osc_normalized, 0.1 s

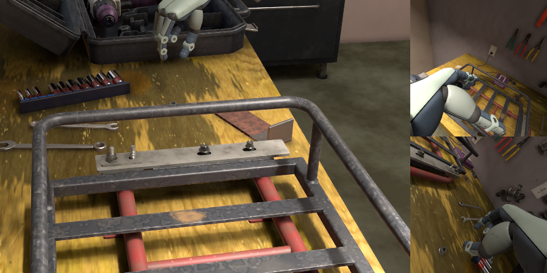R 491 -376 1022, 21 1 -98, 97 8 21, 17, tips 12 19 104, 13 60 105, 5 37 63, -8 34 55. L 516 158 1352, 33 -78 -53, -86 -48 17, 81, tips 13 10 103, 18 -89 104, 3 -89 105, -11 -90 102. Camera 1046 505 1470, -50 -71 -50, -83 56 2

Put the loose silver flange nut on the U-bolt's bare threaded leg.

[-0.001, -0.004, -0.024, -0.001, 0.026, -0.035, 0.59, 0.000, 0.000, 0.000, 0.000, 0.000, 0.000, 0.000, 0.000, 0.000, 0.000, 0.000, 0.000, 0.000, 0.000, 0.000, 0.000, 0.000, 0.000, -1.00, 0.000, 0.000, 0.000, 0.000, 0.000, 0.000, 0.000, 0.000, 0.000, 0.000, 0.000, 0.000]
